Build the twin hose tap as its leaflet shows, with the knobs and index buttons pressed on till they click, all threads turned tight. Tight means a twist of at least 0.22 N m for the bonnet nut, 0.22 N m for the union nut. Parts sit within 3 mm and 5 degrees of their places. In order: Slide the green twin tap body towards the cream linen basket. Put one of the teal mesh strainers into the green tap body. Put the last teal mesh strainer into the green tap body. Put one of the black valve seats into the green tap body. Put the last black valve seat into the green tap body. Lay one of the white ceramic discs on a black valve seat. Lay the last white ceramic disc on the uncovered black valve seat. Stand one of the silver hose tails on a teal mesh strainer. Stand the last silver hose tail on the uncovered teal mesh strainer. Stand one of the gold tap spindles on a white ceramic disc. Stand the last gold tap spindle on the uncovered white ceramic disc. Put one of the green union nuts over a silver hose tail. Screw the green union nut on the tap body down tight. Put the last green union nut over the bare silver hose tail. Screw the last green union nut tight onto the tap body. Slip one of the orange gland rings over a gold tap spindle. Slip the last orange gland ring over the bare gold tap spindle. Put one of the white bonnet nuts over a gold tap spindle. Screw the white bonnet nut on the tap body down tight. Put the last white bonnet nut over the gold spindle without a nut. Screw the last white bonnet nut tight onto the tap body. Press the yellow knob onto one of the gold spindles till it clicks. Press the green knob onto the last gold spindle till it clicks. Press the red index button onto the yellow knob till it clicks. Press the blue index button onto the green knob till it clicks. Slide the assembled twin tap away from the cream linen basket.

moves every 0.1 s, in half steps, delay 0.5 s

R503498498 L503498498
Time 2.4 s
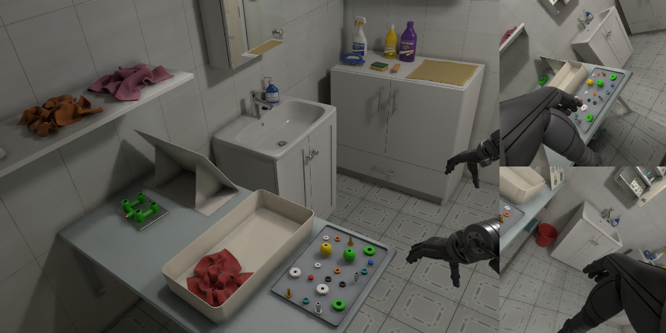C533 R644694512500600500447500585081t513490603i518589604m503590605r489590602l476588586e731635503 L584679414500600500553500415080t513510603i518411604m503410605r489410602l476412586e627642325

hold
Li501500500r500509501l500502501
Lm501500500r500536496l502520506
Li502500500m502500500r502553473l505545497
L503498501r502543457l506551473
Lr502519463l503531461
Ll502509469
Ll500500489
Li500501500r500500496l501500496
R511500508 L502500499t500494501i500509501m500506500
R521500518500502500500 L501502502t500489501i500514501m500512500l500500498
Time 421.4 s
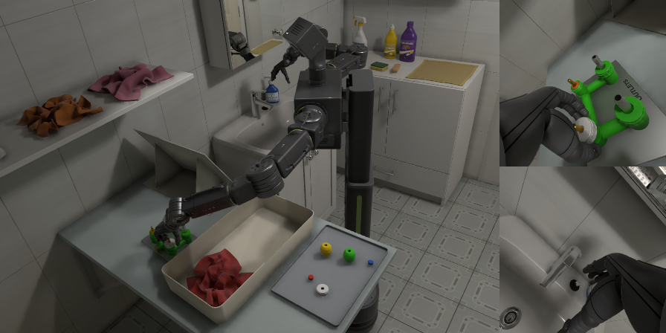C533 R520699760500600500420500560081t513490603i518589604m503590605r489590602l476588586e610666723 L404736517502600499589498454041t513488604i520434605m505433606r492466555l482467548e492668502

hold
Lm500504499
Lm500504499
Lm500503499
Lt500495500i500505500m500501500
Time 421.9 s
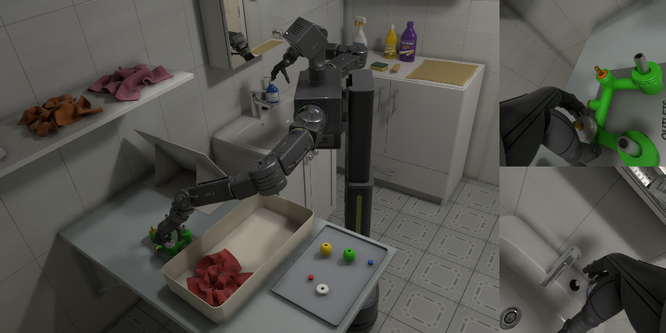C533 R520699760500600500420500560081t513490603i518589604m503590605r489590602l476588586e610666723 L404736518500600500599500516042t513488604i520434605m505432605r492466555l482467550e495665500

hold
Li499500500m499500500
Lt500496500i500499500
hold
Lt500497500
Lt500497500
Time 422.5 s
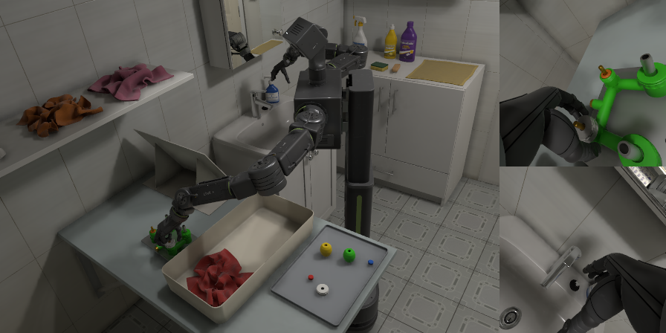C533 R520699760500600500420500560081t513490603i518589604m503590605r489590602l476588586e610666723 L404735517500600500598500520039t513486604i520435605m506432605r492466555l482467550e494665501

Lt499497500
Lt499497500
Lt500497500
Lt500497500
Lt501495498i499504499m500504499
Lt502482494i499511498m500511498r500500498l501500498
Lt503471487i498517496m500517495
L502498501500502500500t503469486i498518496m500517495r500500498
L503498499500506500500m500517495r500500498l501500498
L503498499500508500500r500500498
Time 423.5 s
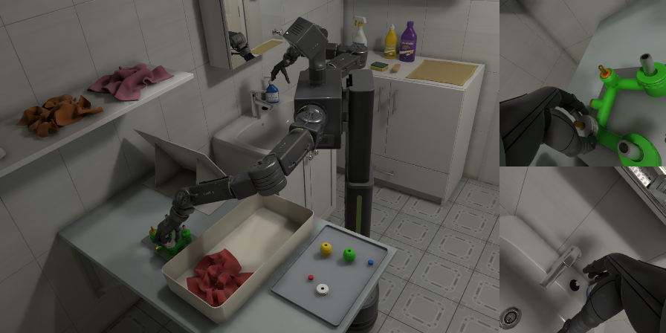C533 R520699760500600500420500560081t513490603i518589604m503590605r489590602l476588586e610666723 L404735517500600500598500520030t513476604i520435605m505432605r492466555l482467549e494665501

L503498497502510501500t504469486r500500498l500500498
L503498499502512501500t503472488i498515497m500515496r500500498l500500498
L503498499500516500500t502475489i498513497m500514496r500500498
L503498499500522500500t501479492i498511498m500512497r500500498l500500498
L503498499499526502500t500477491i498513498m500513497r500500498
L502498501499530502500t500474489i499515497m501514496r500499498l500499499
L502498501500532500500t500471486i499517496m501516495l500499499
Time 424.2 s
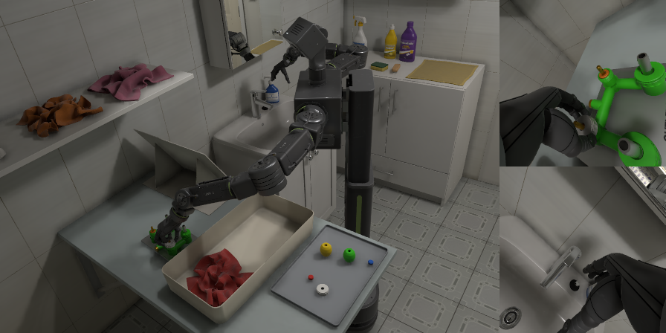C533 R520699760500600500420500560081t513490603i518589604m503590605r489590602l476588586e610666723 L404736517500600500599500516028t513475604i520436605m505433605r492466552l483467546e495665500

L502498501500534500500t499470486
L502498501500534500500m501517495r500499499l500499499
L502498501500530500500t497470486
L501498503502524501500
L502498501502518501500
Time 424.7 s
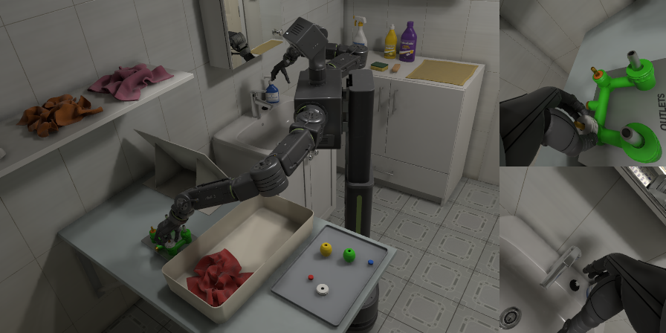C533 R520699760500600500420500560081t513490603i518589604m503590605r489590602l476588586e610666723 L404736517500600500600500500027t516475604i520436605m504434605r492466549l482466544e496666500

L501498498500514500500t496471486i498511498r499499499
L499498496500512500500
L499498496499510502500
L499498496499514502500t495472486i498510497
L499500497500522500500
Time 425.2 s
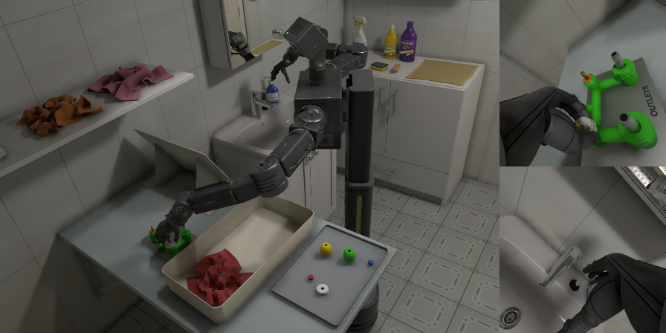C533 R520699760500600500420500560081t513490603i518589604m503590605r489590602l476588586e610666723 L404736518500600500598500478024t517474604i521441604m504434605r492465547l482465543e495667500

L499502496500530500500
L499502496500532500500t494473487
L498502493500534500500
L498502493500534500500t493474487i500505499
L496504494500534500500
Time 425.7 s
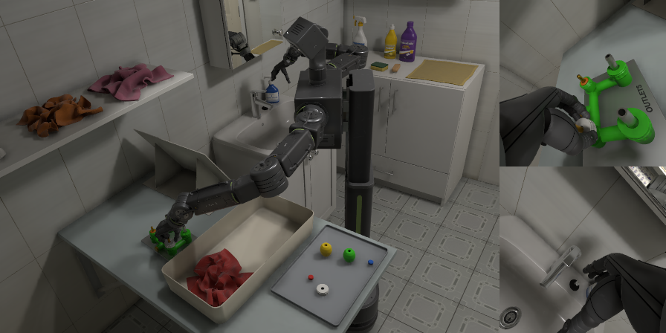C533 R520699760500600500420500560081t513490603i518589604m503590605r489590602l476588586e610666723 L404735518500600500595500469022t517472603i520441605m504435605r491464547l482465542e495667500

L496504494500532500500
L496504494500526500500t492476487i499501500
hold
Lt491479488i499504498
Lt490480489
